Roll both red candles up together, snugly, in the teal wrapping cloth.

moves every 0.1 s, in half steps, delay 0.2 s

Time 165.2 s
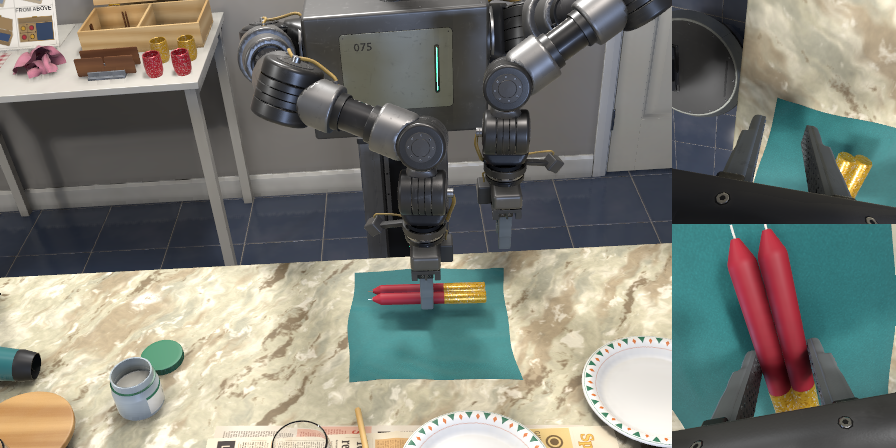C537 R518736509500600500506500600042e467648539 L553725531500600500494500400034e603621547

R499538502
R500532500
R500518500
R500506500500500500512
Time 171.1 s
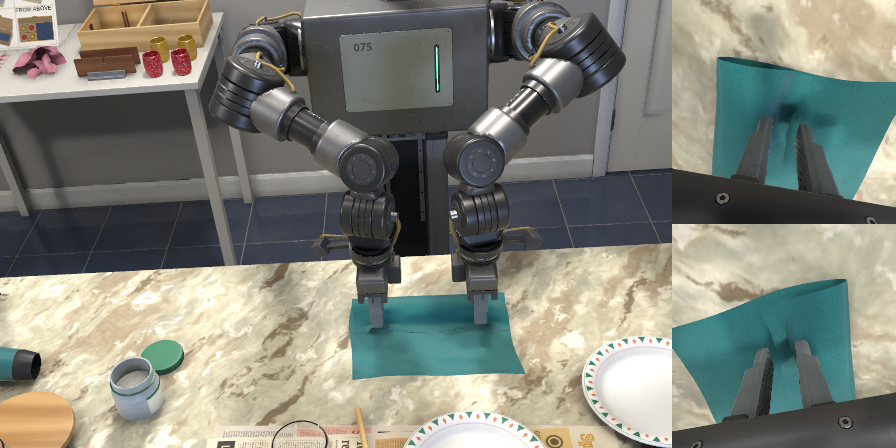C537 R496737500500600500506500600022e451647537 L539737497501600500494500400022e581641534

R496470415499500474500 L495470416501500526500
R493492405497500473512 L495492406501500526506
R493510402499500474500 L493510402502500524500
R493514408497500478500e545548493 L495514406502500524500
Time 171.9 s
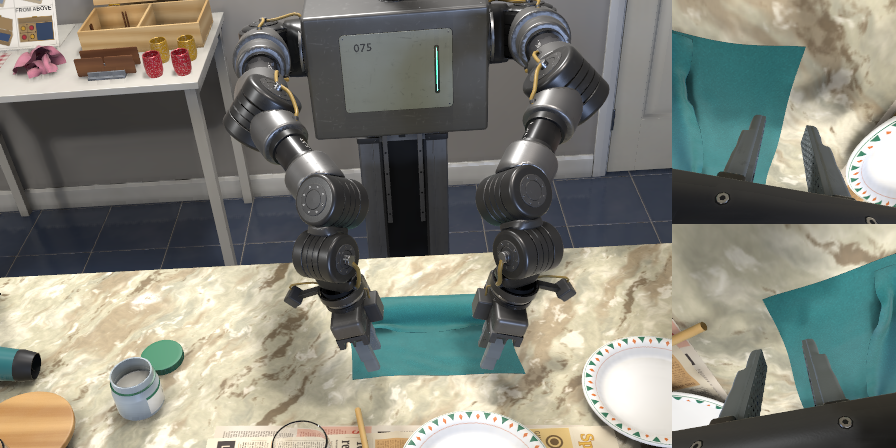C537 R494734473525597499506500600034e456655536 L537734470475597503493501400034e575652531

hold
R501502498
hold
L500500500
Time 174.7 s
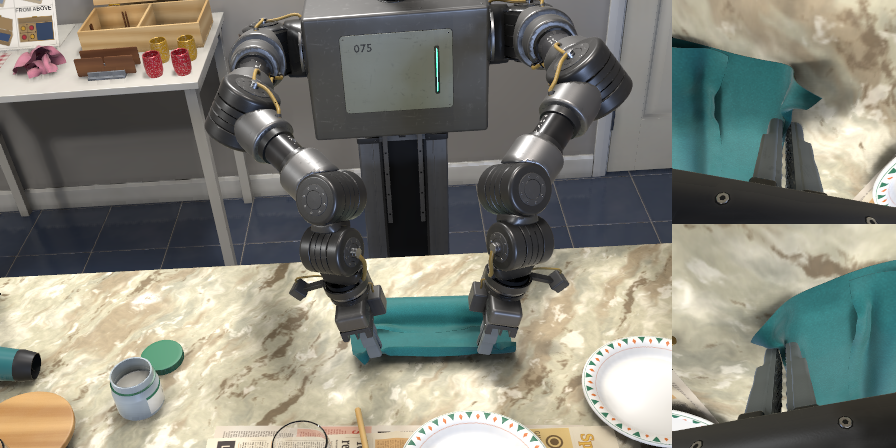C537 R495735481522598499506500600006e448653536 L537736480478598501494500400005e584649532

R504442585502500514500e477436521 L505446581500500487500
R505464594502500514500 L506468589501500486500e525448523
R505486601502500514500 L507486595501500486500e519460519
R507514602504500515500 L507510598502500484500
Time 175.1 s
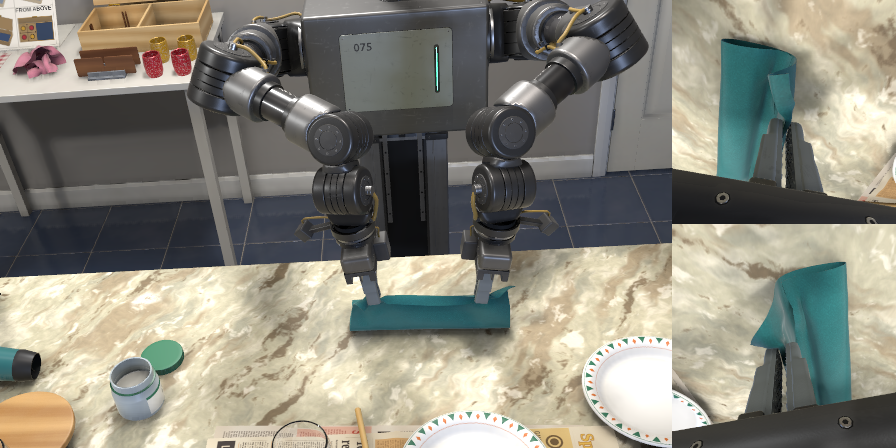C537 R496721497513599499506501600006e443640540 L538723495487599500494499400005e590636536

R506536596503500517500 L505532594501500486500
R507554582503500512500 L505550578501500488500
R504562565503500510500 L505560561502500491500
R502566551 L503562547
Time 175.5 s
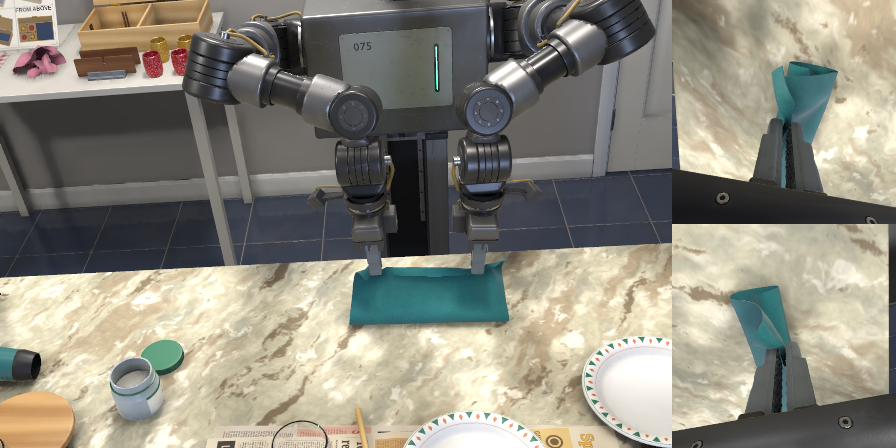C537 R497725516503600499506501600006e441636541 L539726513497600500494500400006e593631539

R500564540 L500562537e492532487
R501560523 L500556520
R501552508500500500514e504532491 L500550507498500499515
R500534500e504518495 L501532498
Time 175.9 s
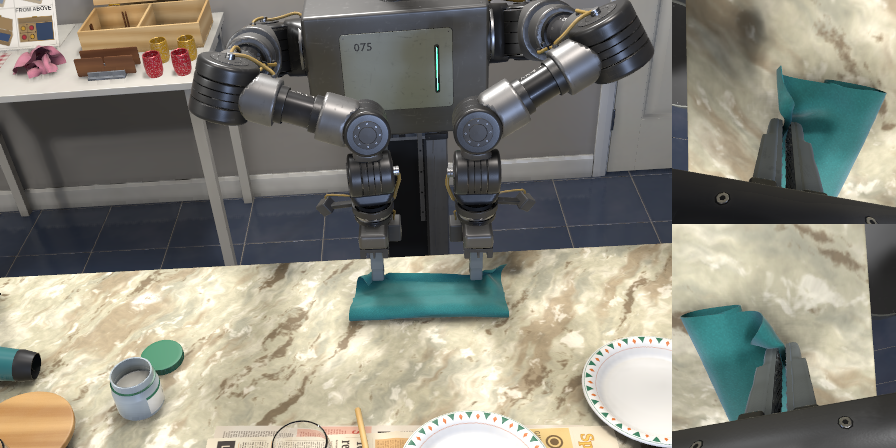C537 R497737526500600500506500600006e442644538 L540738522500600501494501400006e592637536

L501514498500500500500
hold
R500492500 L499494502500500500507
R499468494 L496472492
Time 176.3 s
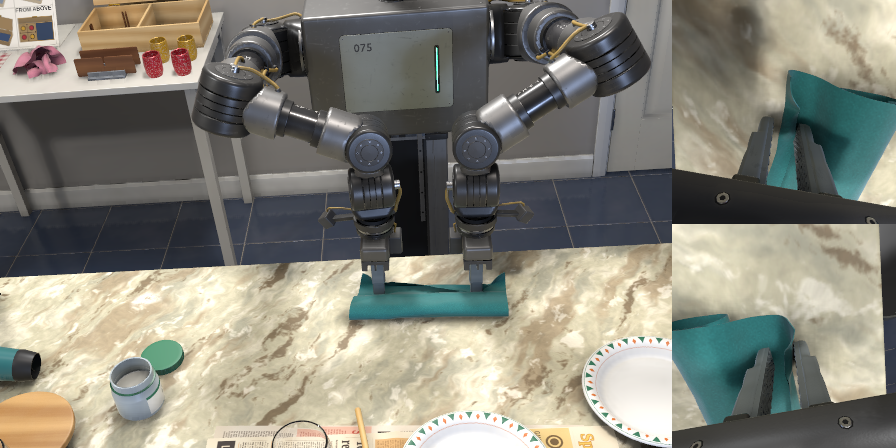C537 R497743526500600500506500600020e443648537 L540743522500600500494500400021e591642535

R500444483500500500525 L491450478500500500518
R509444462 L486446465
R516462442500500500540 L480458456500500500533
R521484428 L474476441
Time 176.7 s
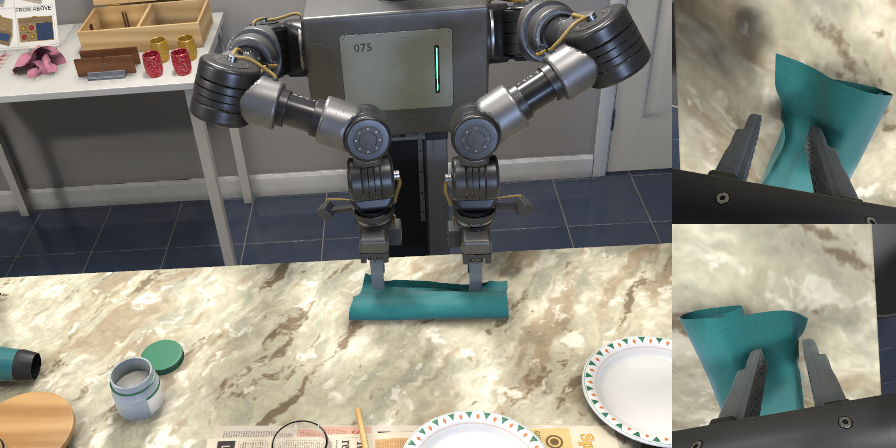C537 R497736524500600500506500600041e443645538 L539737519500600500494500400046e591639536

R523494425 L472490434
R517498450 L480498453
L490500480
R500500500
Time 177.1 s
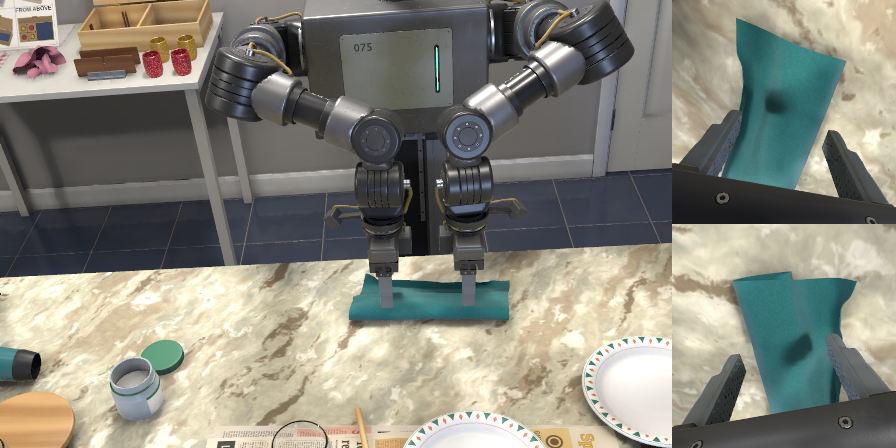C537 R502732510500600500506500600074e450643539 L534733508500600501494501400074e585637536

L500498503
R500500500
hold
hold
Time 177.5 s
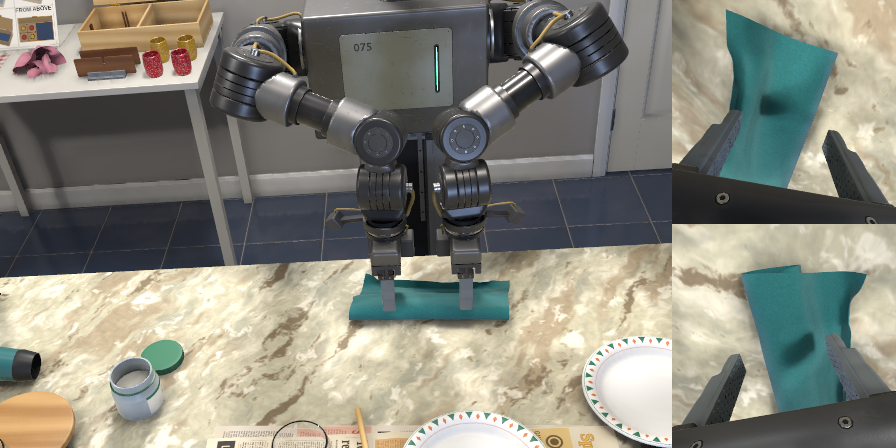C537 R502732510500600500506500600074e452643538 L534732507500600500494500400074e583637535

R501500498
hold
R500500500
hold
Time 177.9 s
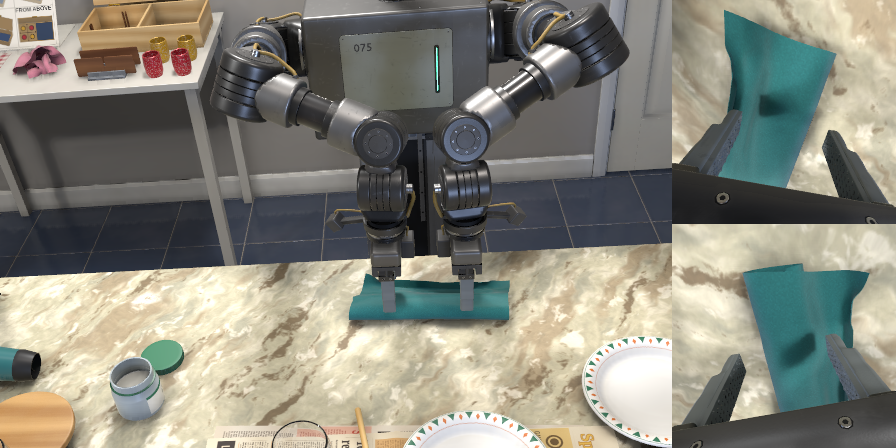C537 R502732509500600500506500600074e452643538 L534733507500600500494500400074e583637535

hold
R500524503 L500524500
R499546504e500524493 L500546500
R499556504 L500556500
R500548500 L500548497
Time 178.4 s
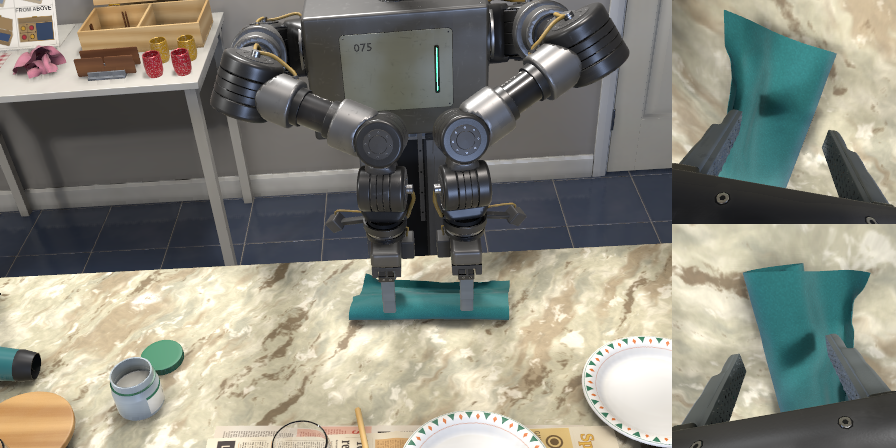C537 R502734509500600500506500600074e452644538 L534734507500600500494500400074e583638535

R500530500 L500530500
R500510500500500500479 L499512502500500500479
R500500500 L500500500e496494502
R500500497 L500498497
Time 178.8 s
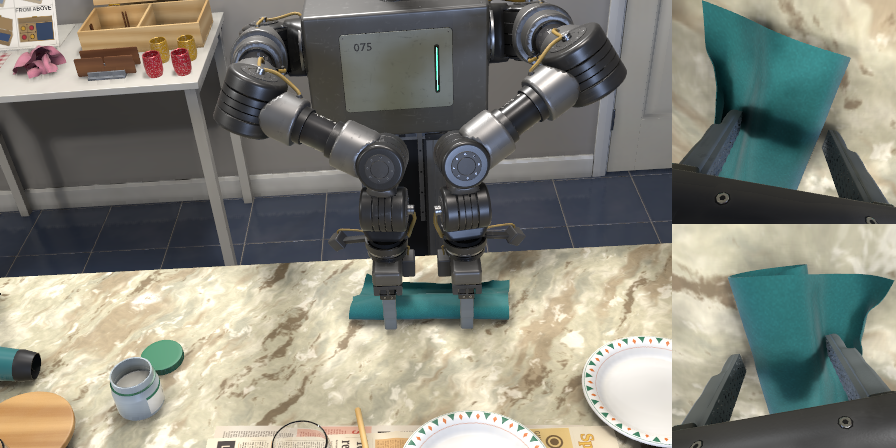C537 R502743509500600500506500600074e452650537 L534743507500600501494501400074e582644533

R500500497
hold
hold
L500500500
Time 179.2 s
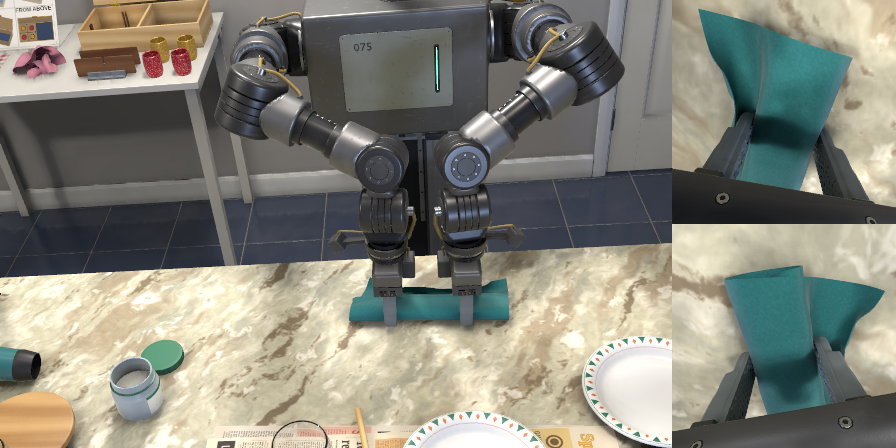C537 R502743509500600500506500600053e453650537 L534743507500600501494501400053e581644533

hold
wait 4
R499498502 L499498502
hold
L499498502
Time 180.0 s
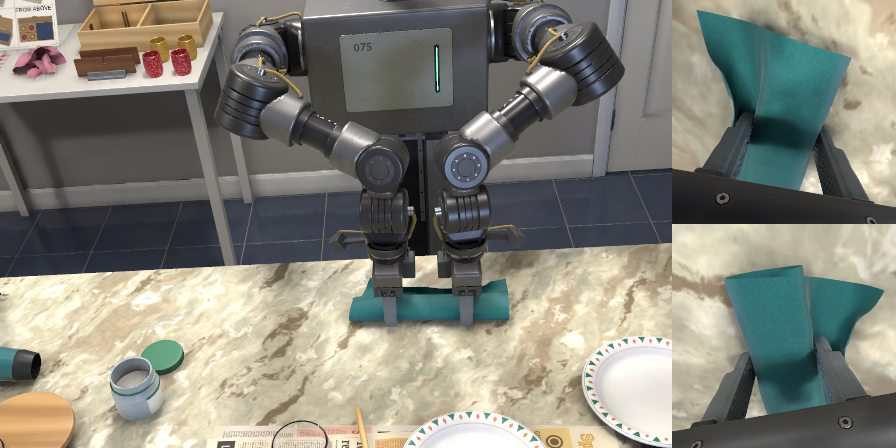C537 R502743509500600500506500600053e453650537 L534743507500600501494501400053e581644533

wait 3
R502500501500500500497 L500500500500500500497
hold
hold
R499500502500500500497 L500500500500500500497
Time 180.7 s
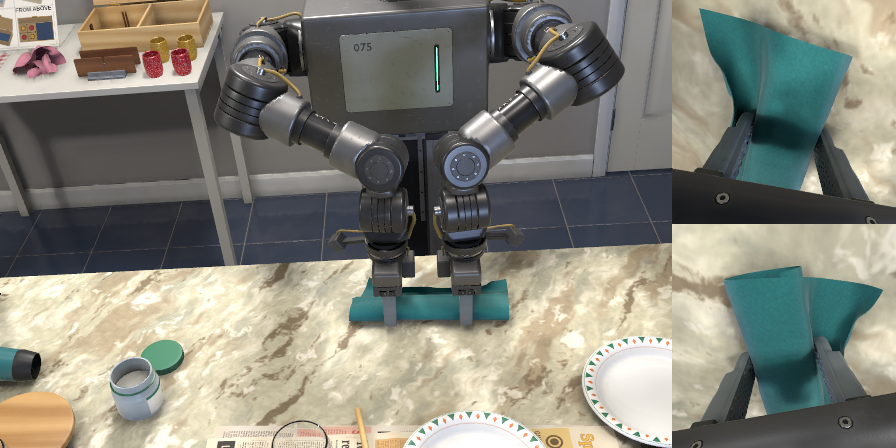C537 R502743509500600500506500600053e452650537 L533743507500600501494501400053e581644533

hold
R500500500500500500497 L500500500500500500497
hold
R500500500 L500500500500500500497
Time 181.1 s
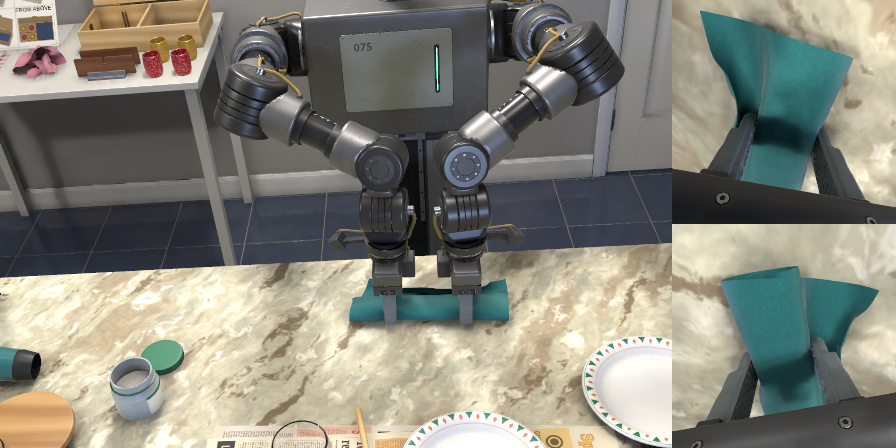C537 R502743509500600500506500600047e452650537 L533743507500600501494501400049e581644533

hold
hold
R500492497 L500492497
R500482493497500500500 L500482493497500500500
